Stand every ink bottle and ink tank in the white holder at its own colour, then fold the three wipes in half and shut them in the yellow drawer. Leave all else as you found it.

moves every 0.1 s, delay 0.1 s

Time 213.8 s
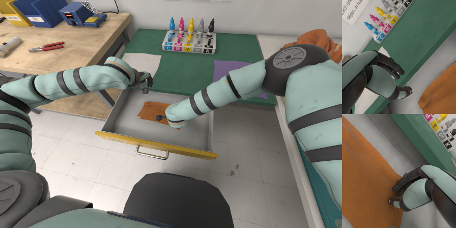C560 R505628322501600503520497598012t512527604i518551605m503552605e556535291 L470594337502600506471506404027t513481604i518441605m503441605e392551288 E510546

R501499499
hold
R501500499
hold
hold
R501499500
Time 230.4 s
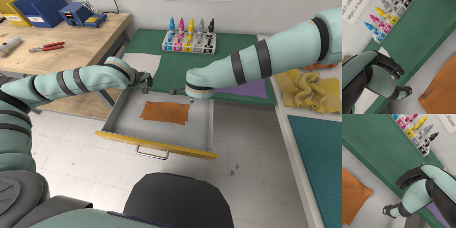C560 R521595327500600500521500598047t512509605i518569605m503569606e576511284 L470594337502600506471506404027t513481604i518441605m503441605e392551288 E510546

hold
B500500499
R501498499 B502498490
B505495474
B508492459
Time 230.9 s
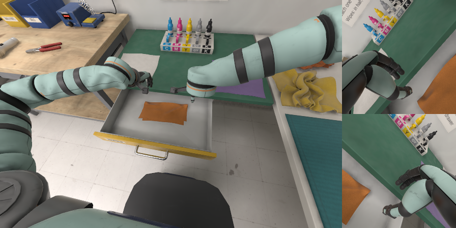C559 R521594327501600500521500598048t512509605i518569605m503569606e576511285 L471594338502600506471506404027t513481604i518441605m503441605e392551287 E510546

B509491454
B508492459
B505495474
L497497497500500500500
hold
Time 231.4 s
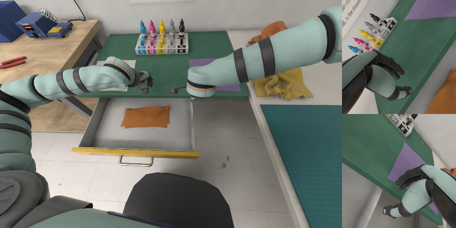C560 R520595327500600500521500598048t512509605i518569605m503569606e575510283 L470594337501600505471505404027t513481604i518441605m503441605e390551287 E510546

hold
hold
hold
hold
hold
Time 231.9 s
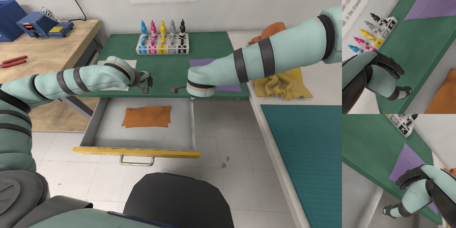C560 R521595327500600500521500598048t512509605i518569605m503569606e576511283 L470594338501600505471505404027t513481604i518441605m503441605e392551288 E510546

hold
hold
L501499499
R505499501t500502500i500499500m500499500 L505498501t500505500i500495500m500494500
R512499506500498500500t501509499i500495500m500497499 L513498503500498500500t500506500i500493500m500493500
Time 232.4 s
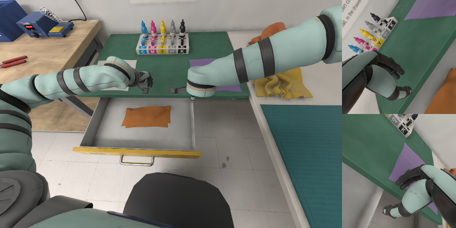C560 R521595327500600500521500598047t512509605i518569605m503569606e576511284 L471594338501600505471505404027t513481604i518441605m503441605e392551288 E510546

R519498512501497500500t500503500i500498500m500498500 L521498506500496500500t500506500
R525498516501496500500t500506500i500496500m500497500 L528499510499495500500
R529499519501495500500t500499500i500499500 L532498512499495500500
R530499520501496500500t500499500 L533498513500495500500
R530499519501496500500i500501500 L533498513500496500500
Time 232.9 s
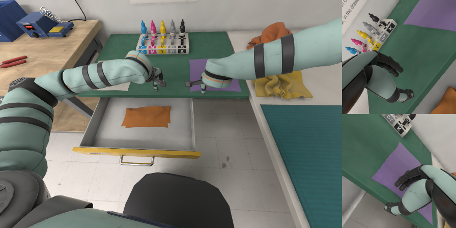C560 R533595336500600501514499599038t513515604i518565605m503566605e585512281 L484594343501600504479504402040t512487604i518434605m503434605e404554297 E510546

R529498519501496500500 L532498514500496500500
R528498520501497500500 L531498514500496500500
R528498521501497500500 L531499515500496500500
R528499520501497500500 L530499516500496500500
R528499520501497500500 L529499517501497500500
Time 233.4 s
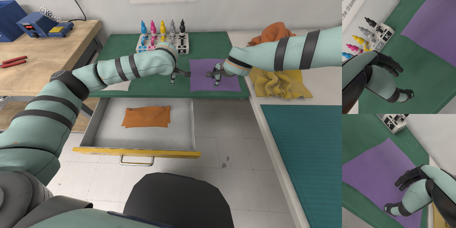C560 R549595348500600502507498600040t513513604i518566605m503566605e594515278 L501594352500600502487502401040t512487604i518434605m503434605e424556305 E510546

R528498521 L529499517501498500500
R527499521500499500500 L529499517500498499500
R526499521500499500500 L528499518
R526499522501499500500 L528500519501499500500
R525502521 L526504520
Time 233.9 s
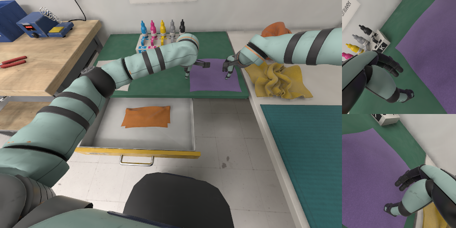C560 R563595359500600502504498600040t513513604i518566605m503566605e598520277 L516595362500600502491502400040t512487604i518434605m503434605e444556308 E510546

R524510519 L523510519
R520513517 L519512516
R513510512 L512510512
R506506506 L506506507
R501501501
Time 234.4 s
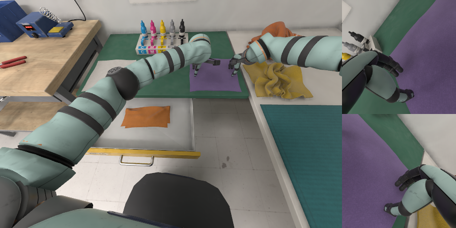C560 R575601370499600502504498600040t513513604i518566605m503566605e596529280 L528601372499600502491502400040t512487604i518434605m503434605e463555305 E510546

hold
hold
hold
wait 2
R497498498 L497498498
hold
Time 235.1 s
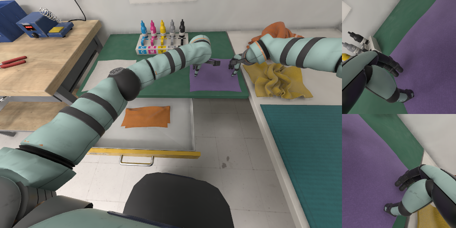C560 R575601371500600503504497600040t513513604i518566605m503566605e596530280 L528601372500600503491503400040t512487604i518434605m503434605e464555305 E510546

hold
hold
L499499498
R499501498 L499502499
R499505498 L499506500
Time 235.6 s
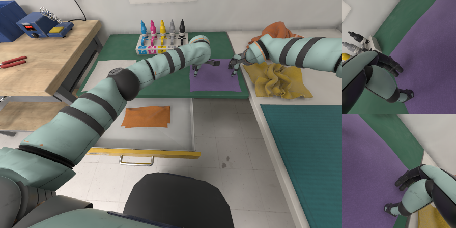C560 R575601371500600503504497600040t513513604i518566605m503566605e596530280 L528601372500600503491503400040t512487604i518434605m503434605e464555305 E510546

R499507498 L499507500
R499507499 L499506500
R499505499 L498505499
R499506499 L498506499
R499505500 L499504500
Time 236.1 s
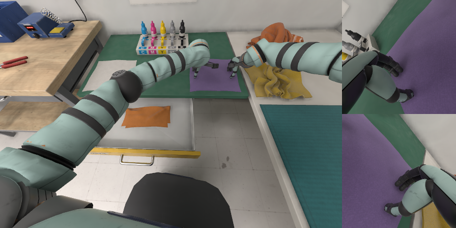C559 R575604372500600503504497600039t512514604i518566605m503566605e596533282 L528604374500600503491503400039t513486604i518434605m503434605e466557305 E510546

R500504500 L499503501
Rt501498501 Lt500502501
R500503500
Rt502498501
L499502500
R500503499
Rt502498500 Lt500502501
R499503499
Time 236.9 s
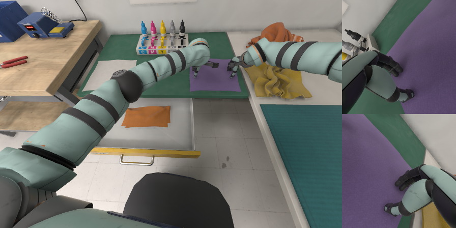C559 R575604371500600502504498600040t512514605i518566605m503566605e595533282 L528604374500600502491502400040t513487605i518434605m503434605e466557305 E510546

Rt502497500
Rt501500500i500498500m500498500 Lt500498500i500502500m500502500
Rt501504500i500495500m500495500 Lt500495499i500505500m500505500
R499502499m500495500
Ri500495500m500495500 Lt500495500i500505500m500505500
Rt501504500i500495500m500495500 L499501500i500505500m500504500
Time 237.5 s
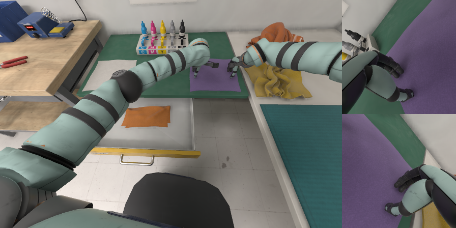C559 R575604371500600502504498600034t512515604i518562605m503561605e596533282 L528604374500600502491502400035t513486604i518438605m503439605e466557305 E510546

Ri500495500m500495500 L499502500t501500500i500505500m500504500
Rt501505500i500495500m500495500 Lt500500499i500505500m500504500
Ri500495500m500495500 Li500505500m500504500
Ri500495500m500495500 Li500505500m500504500
Rt501501500i500495500m500495500 Lt500499500i500505500m500505500
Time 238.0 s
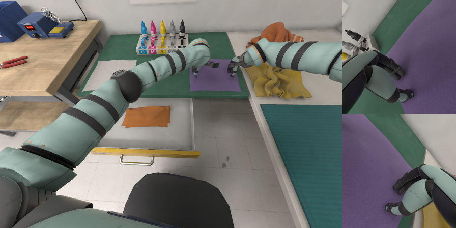C559 R575604371500600502504498600027t512515604i518554605m503554605e596532282 L528604374500600502491502400029t513487604i518445605m503444605e466557305 E510546

Ri500495500m500495500 Li500506500m500505500
R500502500i500495500m500495500 Li500507499m500505500
Ri500495500m500494500 Li500502499m500505500
Ri500495500m500494500 L499503499i500502499m500505500
Ri500495500m500498499 Lm500505500
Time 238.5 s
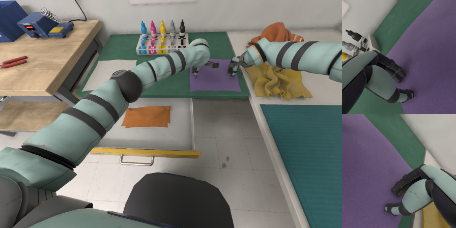C559 R575604371500600503504497600022t512514604i518547605m503549606e596532281 L528604374500600503491503400025t513487604i518448606m503451605e466557305 E510546

Ri500494500 L499502499m500505500
R500503498i500494499 Lt500495500i500502499m500502499
Ri500494499 L499502498t501484498i499509497m500505498
Rt501507500i500497499m500499500 Lt502474494i499515494m501508496
Rt501517497i499493497m501495498 Lt503470492i499516494m501509496
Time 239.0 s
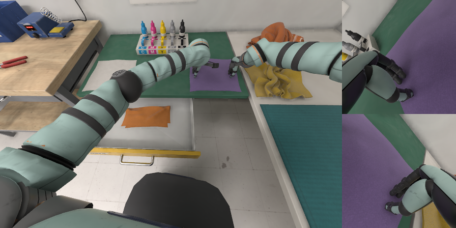C559 R575604371500600503504497600014t513516604i518539605m503547605e596532282 L528604373500600503491503400017t512484604i517453604m503455605e466557305 E510546

Rt502526493i498488494m501492497 Lt503475492i499512495m501507497
Rt503530490i498486492m501491496 L499499500i499509497m500506498
Rt503524491i498489494m500492497 L499499499t502487495i500511496m500505499
R499498499500500500500t501495502i501504502m499501503 L499499499t502486494i500512495m500506498
Rm499502504 Lt502485494i498512495m500506498
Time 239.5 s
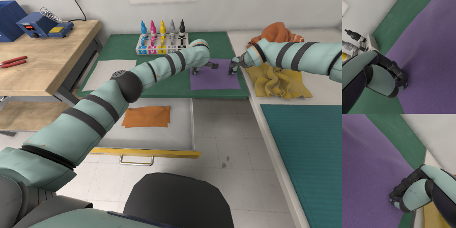C560 R575605371500600502504498600000t511530602i517535603m504538602e596532281 L528605373500600503491503400000t513467601i518461603m504463602e465557304 E510546

Rm500500503 Lt503483493i498513494m500506498
Rt502508499i499496499m500500499
Rt502519494i498490494m500497497 Li499514493m500506497
Rt502523492i498488494m500496497 L498499499t503483493i498513493m500505497
R499497499t502511496i500499499m500505500 L498497499t502492497i499503498m499496500
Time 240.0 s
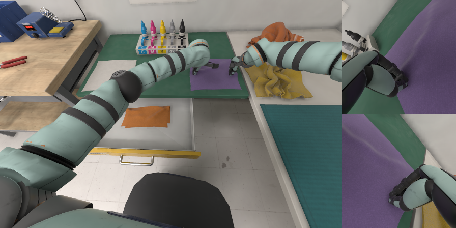C560 R575604371500600502504498600000t512530603i517536603m503538603e596532281 L528604373500600503491503400000t512466602i517462604m504465603e465557304 E510546

R499494499t502491501i502518503m499520503 L498494499t501510502i501483503m499482504
R499493500499500499500t502478502i501530502m499528503 L499493498498500500500t501524502i502474502m499470503
R500494501498500499500t501477502m500525502 L499494498497500500500t500525503i501473501m499470502
R500497502498500500500i499521500m501516500 Li500480499m500481499
R499500502i499510499m501508499 L498499498499500500500m501490499
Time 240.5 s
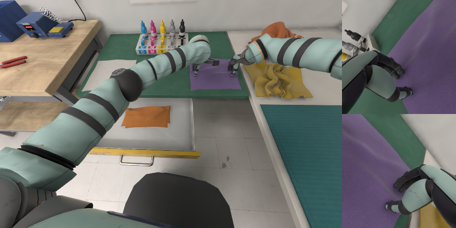C560 R575602372500600500504500600038t513514605i519563606m503564606e595531281 L528602373500600500491500400037t513486605i519437606m503437606e466555304 E510546

R499500501 L498500499
hold
R499499498 Lm500499500
hold
hold
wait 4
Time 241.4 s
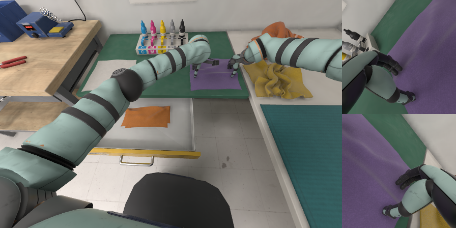C560 R575603372500600500504500600049t512508605i518570605m503570605e594533282 L528603373500600499491499400049t512492605i518430605m504430605e466555304 E510546

R499499498 L499500498
R499501498 L499503498
R499502498499500500500 L498505498
R499502499 L498505498
R499501499 L498505498499500500500
L498504498
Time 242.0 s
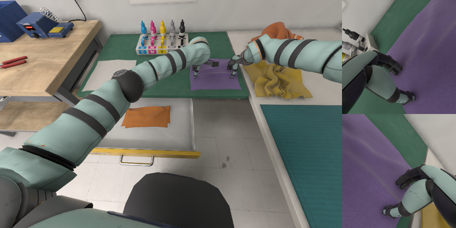C559 R575604373500600499504501600049t512508605i518570605m503570605e593534283 L528604374500600500491500400049t512491605i518430605m504430605e467556304 E510546

R499501499 L498503499
R499502499 Lm500501501
Li500500501
L498502499t501500499
hold
Lm500501501
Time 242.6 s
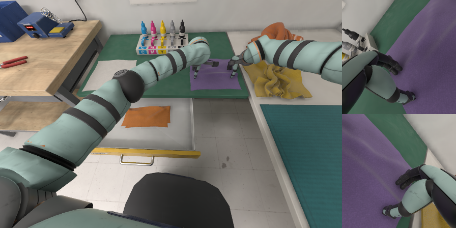C559 R575604373500600499504501600049t512508605i518570605m503570605e593534283 L528604374500600499491499400048t513491604i518430606m504430605e467556304 E510546

Rm500500501
Rt501501499 Lt499500500
hold
Rt500505499i500494500m500495500 Lt499494501i500505500m500506501
R499501499t500510500i500489500m500489500 Lt500488500i500510499m500511500
Rt500505500i500497500m500498500 Lt500489500i500511499m500512500
Rt501515498i500491499m500495499 Lt501493499i500504499m500504499
Rt500501500i500497500m500501500 L498502496t501484496i499508498m500509498
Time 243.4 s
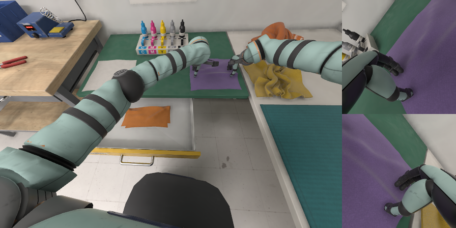C560 R575604373500600500504500600037t513515604i518564605m503567605e593534283 L528604374500600500491500400034t513482604i518438605m504432606e467556304 E510546

Rt500502500i500495500 Lt502476492i499514496m500513497
Ri500498500m500500501
Rt500510498i500491498m500495499 Lt499509503i500495502m500499501
R499499498500500500500t501520494i499485496m500492498 L499498499500500500500t499506504i500498502m500500501
Rt502524492i499482496m500490498 Lt500497500i500505499m500503500
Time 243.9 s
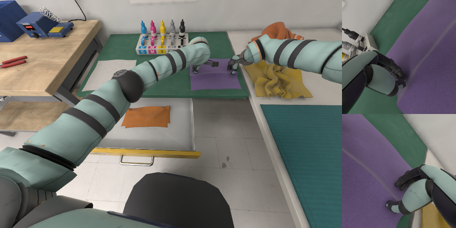C560 R575604373500600499504501600032t513520604i518563605m503566605e593534282 L528604374500600499491499400004t514462599i517450602m504441603e467556304 E510546

Rt502519493i499487496m501491498 Lt502482493i500513496m500506499
Rt501511496i500491498m500493499 L498499498t502482493i500513496m500507499
R499497498t501509497i500492498m500494499 Lm500506499
Lt499516505i500492503m500498502
Rt500504500i500494499m500498501 Lt500521505i500489502m500496502
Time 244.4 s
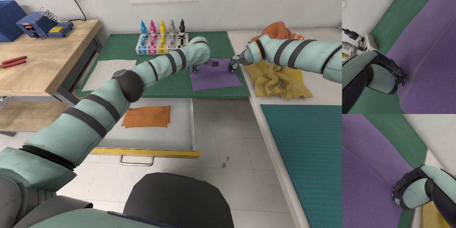C560 R575604373500600499504501600000t514539599i517550603m503554603e593534282 L528604373500600499491499400000t513459599i518453603m504446603e467556304 E510546

Rt500501500i500495499
Rt499498502i500497500m500501502 Lt500511502i500491501m500496501
Rt499496502i500498500 Lt500505501i500494501
Rt499495502i500499500m500501501 Lm499497501
Rt499496502i500501501 Lt500503500m499497501
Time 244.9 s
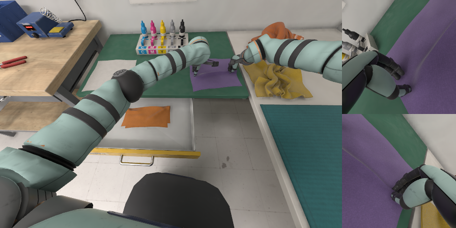C560 R575604373500600499504501600002t514537601i518549604m503552604e593534282 L528604374500600499491499400022t513477604i517443605m504443605e467556304 E510546

R499499499t499496502 Lt500503500i501497501
Rt499489502i500507501m500503501 Lt500504500
Rt500488502i500508501m500505501
Rt500490501 Lt500501500m500498501
Ri500504500m500503500 Lt500499500
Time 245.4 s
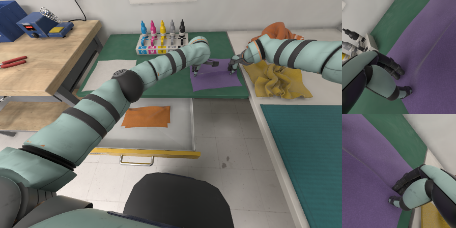C560 R575604373500600499504501600016t513526604i518554605m503555605e593534283 L528604374500600500491500400026t513481604i518442605m503442605e467556304 E510546

Rm500502500
hold
Rt500499500 Lt500499500
R499498498t500495500i500504500m500504500 L499499498t500505500i500491500m501492501
R499496498t500490500i500509500m500511500 L499497498t500511500i500484499m501485500
R499495499499500500500t500485500i500514500m500516500 L499496499499500500500t500516500i500477498m501477499
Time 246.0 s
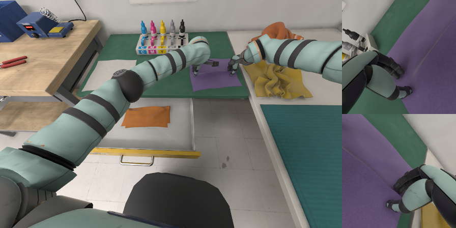C560 R575604373500600499504501600028t513519605i518560605m503560605e593534282 L528604373500600500491499400030t513482604i518438606m503439606e467556304 E510546

R499494499497500500500t500485500i500514500m500515500 L499495499497500500500t500513500i500485499m500478498
R499495499496500500500i500510500m500509500 L498495499496500500500i500495500m500492499
R498495499496500500500 L498495498496500500500t500504500i500503501m499502500
R497496499497500500500 L498496498497500500500m500506501
R497497499 L497497498
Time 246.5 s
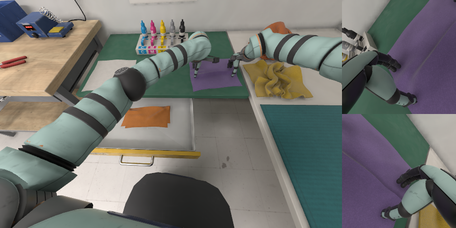C560 R575602373500600493504507600060t513503605i518575605m503576605e591534283 L528602374499600493491493401062t513496604i518423605m504421605e469554303 E510546

R498498499 Lm500502500
L498498498
hold
R499500498 L499500497
R499501498 L498501497
L498500498
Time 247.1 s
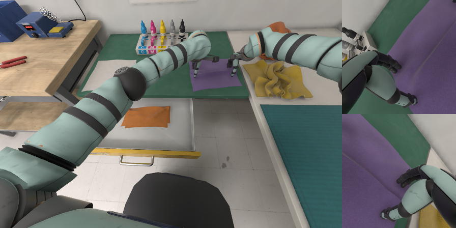C560 R575602373500600493504507600060t513503605i518575605m503576605e590534284 L528602374499600493491493401060t513497604i518424605m504424605e469554303 E510546

hold
hold
hold
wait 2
L498498497
hold
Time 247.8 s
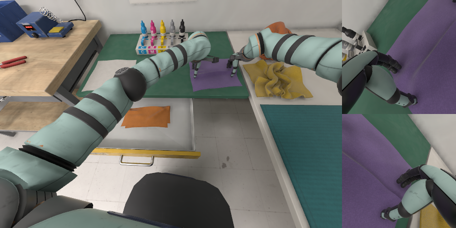C560 R575602373500600493504507600060t513503605i518575605m503576605e590535284 L528603374499600493491493401060t513497604i518424605m504424605e469554303 E510546

hold
hold
R499500498 L498500498
R499502498 L498502498
R499503498 L499503498
R499502498 L499503497
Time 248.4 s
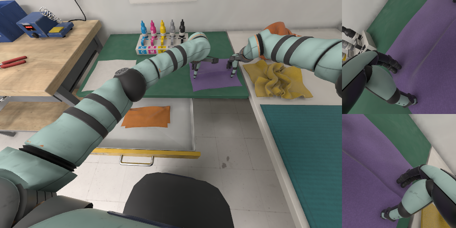C560 R575603373500600493504507600060t513503605i518575605m503576605e590535284 L528603373499600493491493401060t513497604i518425605m504424605e469555303 E510546

R499503498 Lm500500501
R499502499 L498502498
Li500501500
R499501498 L499501499m500502501
R499501496 L499501497
R499501495 L499501494
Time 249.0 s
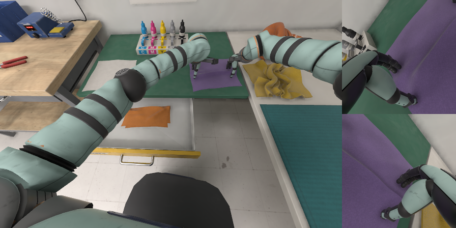C559 R575604374500600494504506600060t513503605i518575605m503576605e590536285 L528604374499600494491494401061t513497604i518424605m504424605e469555304 E510546

R499501493m501499501 L498501493m500502501
R499500492 L498500492
R499500491m501496501 L499500491m500506501
R499500491m501493500 L499501491m500508501
R499500491m500492500 L498500492
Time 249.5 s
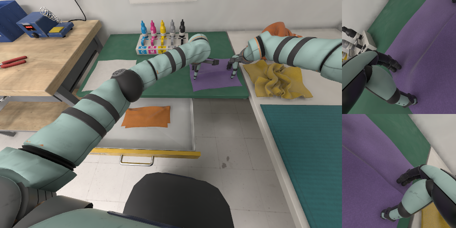C560 R575603371500600494504506600063t513503605i518576605m504581605e593533283 L528603371499600494491494401062t513497604i518425605m503419605e466556304 E510546

R498500492m500491500 L499500492m500510500
R499499494m500492500 Lm501510500
Lm501510499
Rm500495500
hold
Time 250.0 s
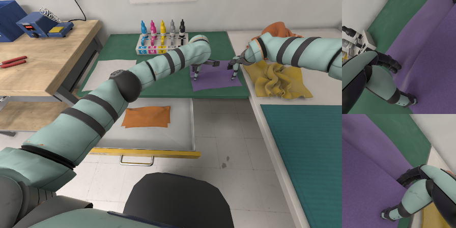C560 R575603369500600493504507600060t513503605i518576605m504574605e594532282 L528603369499600494491494401060t513497604i518425605m504425606e464557304 E510546

hold
Lm500502500
Rm499498500
Rm499499500 Lm500501500
Lm499500500
Lm499499500
Rm499500500 L498500498
Rm500501500 L498500496m500498500
L498501495m500498501
